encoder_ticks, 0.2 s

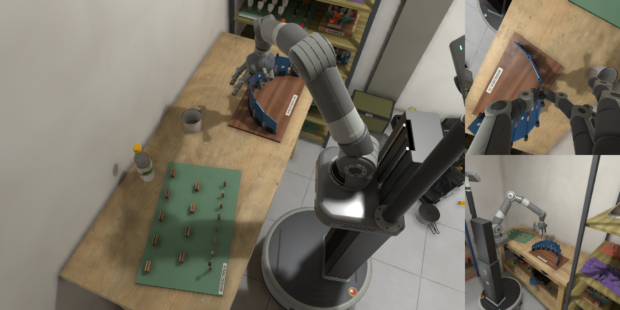R joints 10 30 -49 103 13 69 -109, 431 -384 238, 8 3 -100, 95 30 8, 6, tips 0 -17 175, 30 95 176, 0 12 178, -30 95 176. Torso joints 859. Base. Camera 361 697 1338, 9 -55 -83, -99 -15 0
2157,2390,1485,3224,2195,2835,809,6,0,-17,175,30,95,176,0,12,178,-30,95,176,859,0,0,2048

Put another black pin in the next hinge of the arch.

2156,2391,1487,3230,2202,2823,811,0,0,0,168,30,95,176,0,-13,166,-30,95,176,859,0,0,2048
